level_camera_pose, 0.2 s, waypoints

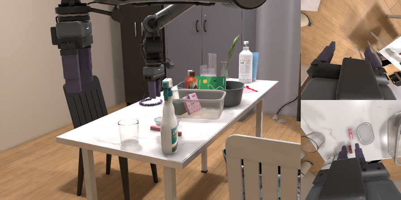R 3 345 1430, 0 100 0, 53 0 85, 27. L -154 137 722, 0 100 0, 6 0 100, 94. Base. Camera 504, -1 25 97, 100 5 0
R501586608500600500553500585027 L462534430500600500506500600094 B500500500

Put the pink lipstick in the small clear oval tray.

R501587608 L462535430
